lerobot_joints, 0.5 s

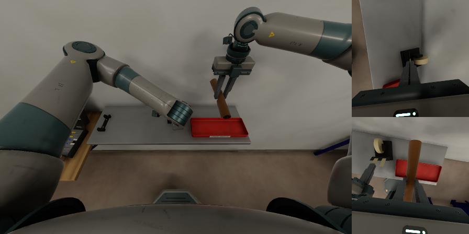R joints 102 43 -89 115 -79 95 -109, 538 -203 1149, 0 0 -100, 1 -100 0, 27. L joints 94 10 -111 127 51 -96 40, 541 11 1003, 61 10 -79, 78 13 61, 2. Torso joints 790. Base. Head 0 52. Camera 133 -2 1508, 62 0 -79, 0 -100 0
{"right_j1.pos": 101.9, "right_j2.pos": 43.4, "right_j3.pos": -88.5, "right_j4.pos": 114.8, "right_j5.pos": -78.5, "right_j6.pos": 94.9, "right_j7.pos": -108.5, "right_grip.pos": 21, "left_j1.pos": 94.0, "left_j2.pos": 9.9, "left_j3.pos": -111.2, "left_j4.pos": 126.7, "left_j5.pos": 50.7, "left_j6.pos": -95.6, "left_j7.pos": 40.5, "left_grip.pos": 1, "t1.pos": 789.6, "forward.pos": 0.0, "left.pos": 0.0, "turn_left.pos": 0.0, "pan.pos": 0.0, "tilt.pos": 51.6}

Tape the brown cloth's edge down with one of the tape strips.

{"right_j1.pos": 102.1, "right_j2.pos": 43.4, "right_j3.pos": -88.4, "right_j4.pos": 115.0, "right_j5.pos": -78.3, "right_j6.pos": 95.0, "right_j7.pos": -108.3, "right_grip.pos": 0, "left_j1.pos": 97.2, "left_j2.pos": 11.7, "left_j3.pos": -108.6, "left_j4.pos": 126.0, "left_j5.pos": 54.1, "left_j6.pos": -94.2, "left_j7.pos": 36.5, "left_grip.pos": 0, "t1.pos": 790.0, "forward.pos": 0.0, "left.pos": -0.1, "turn_left.pos": 0.0, "pan.pos": 0.0, "tilt.pos": 51.6}
